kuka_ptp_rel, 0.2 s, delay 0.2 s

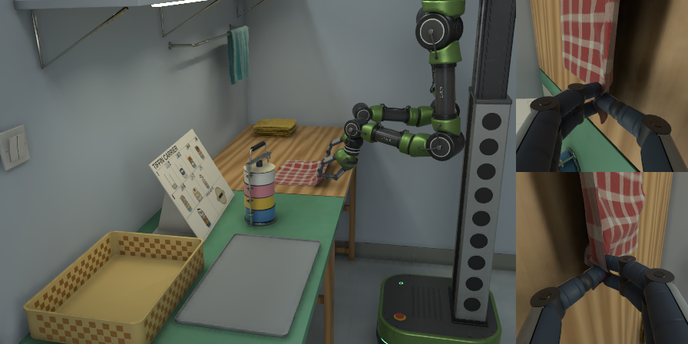R joints -14 -16 113 -3 -86 15, 478 -152 44, 78 0 -63, 63 0 78, 0, tips 0 -5 143, 12 7 145, -12 7 145. L joints -25 -13 111 -4 -87 25, 476 96 44, 78 0 -63, -63 0 -78, 0, tips 0 3 143, 12 -8 146, -12 -9 146. Torso joints 666. Base. Camera 176 2124 787, 25 -91 -33, -97 -26 -4

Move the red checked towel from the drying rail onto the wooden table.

R: PTP_REL {A1 -0.14, A2 -0.09, A3 -0.01, A4 -0.02, A5 0.09, A6 0.14}
R: GRIP(36.5)
R: SET_thumb({thumb_x 0.0, thumb_y -33.2, thumb_z 6.9})
R: SET_index({index_x 0.0, index_y 28.1, index_z 4.9})
R: SET_middle({middle_x 0.0, middle_y 28.1, middle_z 4.9})
L: PTP_REL {A1 0.00, A2 -0.07, A3 0.00, A4 0.00, A5 0.06, A6 0.00}
L: GRIP(35.7)
L: SET_thumb({thumb_x 0.0, thumb_y 34.1, thumb_z 6.9})
L: SET_index({index_x 0.0, index_y -29.1, index_z 4.9})
L: SET_middle({middle_x 0.0, middle_y -28.1, middle_z 4.9})
